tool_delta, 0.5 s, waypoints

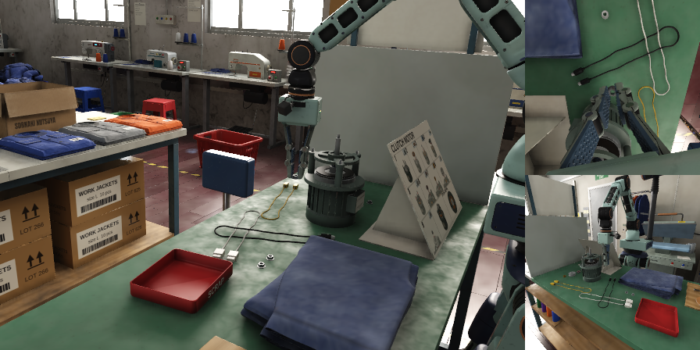R 100 338 1104, 0 100 1, -96 0 27, 12. Base. Camera 520, 1 31 95, 100 -5 0

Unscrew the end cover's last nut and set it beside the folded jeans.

R587506590500501520488 B500500500
